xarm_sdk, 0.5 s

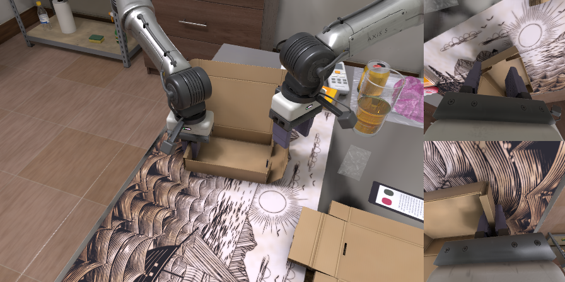R 625 -72 17, 1 0 -100, 8 -100 0, 8. L 609 145 114, 0 0 -100, 81 -58 0, 49. Base. Camera 1160 153 605, -68 -22 -70, -31 95 0
right.set_servo_cartesian([624.5, -71.8, 17.4, -180.0, -0.4, 4.8])
right.set_gripper_position(74)
left.set_servo_cartesian([608.8, 145.2, 113.8, 179.8, -0.1, 54.6])
left.set_gripper_position(441)
base.move(0.0, 0.0, 0.0)

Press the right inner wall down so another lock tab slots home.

right.set_servo_cartesian([624.0, -71.8, 16.1, -180.2, -0.1, 4.9])
right.set_gripper_position(53)
left.set_servo_cartesian([603.5, 189.1, 105.7, 180.2, 0.1, 11.8])
left.set_gripper_position(401)
base.move(0.0, 0.1, 0.0)
